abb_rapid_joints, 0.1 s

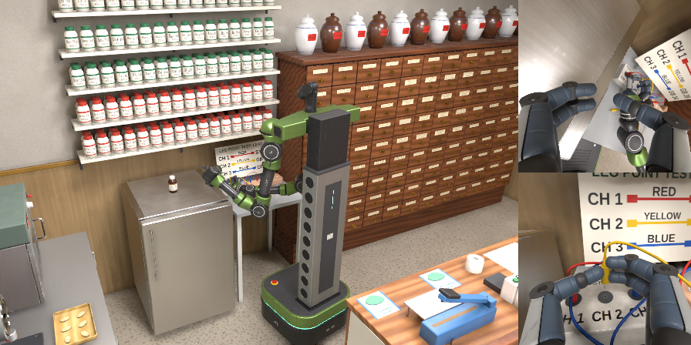R joints -46 18 64 72 22 15, 654 137 95, 96 -26 4, -27 -96 8, 2, tips 0 -9 127, 12 10 130, -12 11 131. L joints 45 5 126 81 -100 100, 496 359 214, 65 -24 -73, 26 -83 50, 21, tips 0 20 130, 12 -18 130, -12 -18 131. Torso joints 500. Base. Camera -1659 1605 1385, 73 -54 -41, -60 -80 0
T_ROB_R: MoveAbsJ [-45.7,18.0,64.0,72.0,22.3,14.7], vmax, fine, tool0;
T_ROB_R: g_MoveTo 2.5;
T_ROB_R: Set_thumb [0.0,-9.3,126.6];
T_ROB_R: Set_index [11.5,9.9,130.1];
T_ROB_R: Set_middle [-11.5,10.8,131.4];
T_ROB_L: MoveAbsJ [44.7,4.5,125.6,80.6,-100.1,99.8], vmax, fine, tool0;
T_ROB_L: g_MoveTo 20.7;
T_ROB_L: Set_thumb [0.0,19.6,129.6];
T_ROB_L: Set_index [11.5,-18.4,130.3];
T_ROB_L: Set_middle [-11.5,-18.1,130.6];
Set_torso [499.8];
Set_base [0.0,0.0,0.0];

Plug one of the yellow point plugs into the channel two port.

T_ROB_R: MoveAbsJ [-45.7,18.6,61.0,66.9,23.1,20.3], vmax, fine, tool0;
T_ROB_R: g_MoveTo 0.0;
T_ROB_R: Set_thumb [0.0,2.5,119.0];
T_ROB_R: Set_index [11.5,-1.0,123.3];
T_ROB_R: Set_middle [-11.5,-2.2,123.4];
T_ROB_L: g_MoveTo 20.5;
T_ROB_L: Set_thumb [0.0,19.8,129.6];
T_ROB_L: Set_index [11.5,-19.0,130.7];
T_ROB_L: Set_middle [-11.5,-18.4,130.8];
Set_base [0.1,0.0,0.0];
